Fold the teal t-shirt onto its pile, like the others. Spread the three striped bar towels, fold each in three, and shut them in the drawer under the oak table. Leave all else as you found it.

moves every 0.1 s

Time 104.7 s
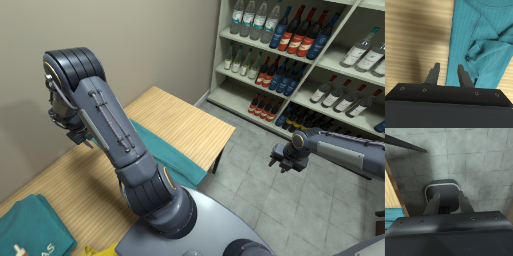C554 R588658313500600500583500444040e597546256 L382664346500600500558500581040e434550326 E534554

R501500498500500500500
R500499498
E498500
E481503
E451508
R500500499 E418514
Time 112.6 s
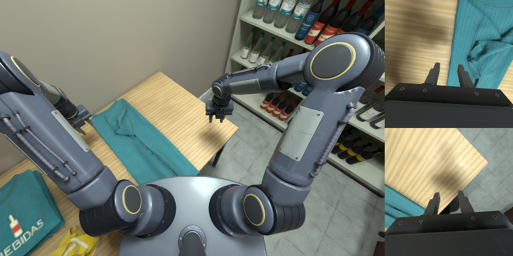C560 R527657351500600500600500501040e567545308 L376662343500600500569500573040e413547302 E500560

L518499515500506500500 B507498527
L517499514500505500500 B507498527
L518499513501505500500 B507498527
L519499513501506500500 B507498527
L519499513500506500500 B507498527
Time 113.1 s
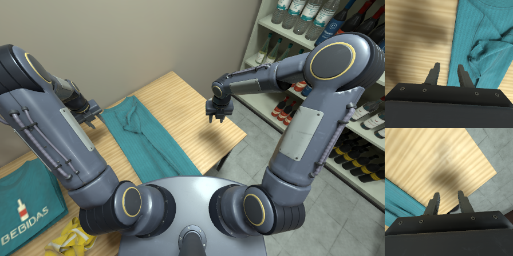C560 R527657351500600500600500501040e567545308 L385662350501600500576499565040e417547305 E500560

L518499513500505500500 B506498527
L519499513500505500500 B507497527
L519499512500505500500 B507497526
L520499512500505500500 B507498526
L520499511500505500500 B507498527
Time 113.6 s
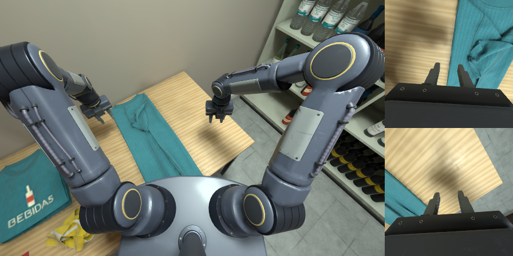C560 R527657351500600500600500501040e566545308 L394662357500600500581500558040e421548308 E500560

L519499510500506500500 B507498527
L520499511500506500500 B507498527
L520499511500505500500 B506498526
L519499509501505500500 B506498526
L519499509501505500500 B507498526
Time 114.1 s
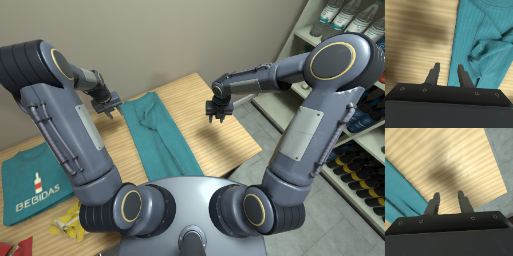C560 R527657351500600500600500501040e566545308 L404662363500600500587500550040e426548311 E500560

L520499508500505500500 B507498525
L520500509500505500500 B507498525
L520499508500505500500 B506498525
L519499507500505500500 B506498525
L520499507500505500500 B506498524
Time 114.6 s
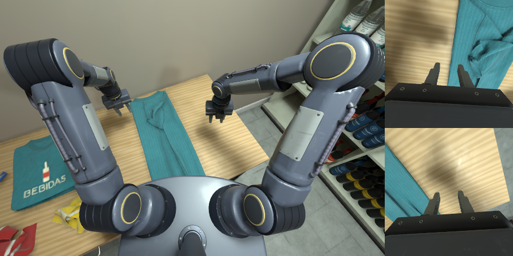C560 R527657351500600500600500501040e566545308 L414662367500600500591500542040e430549313 E500560

L520499506500504500500 B506498524
L520499506500504500500 B506498524
L519499506500505500500 B506498524
L518499506501505500500 B506498523
L518500505500504500500 B506498523
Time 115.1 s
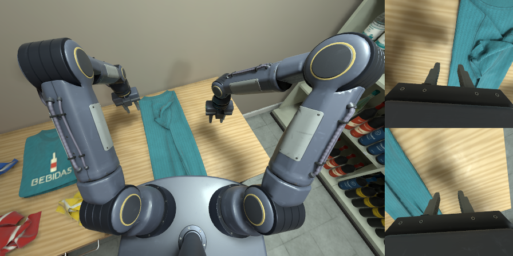C560 R527657351500600500600500501040e566545308 L424662371500600500594500535040e434549315 E500560

L519499504500504500500 B506498523
L519499504500505500500 B506499522
L518499504500505500500 B506499522
L517500503500504500500 B506498521
L517499503500504500500 B505498521
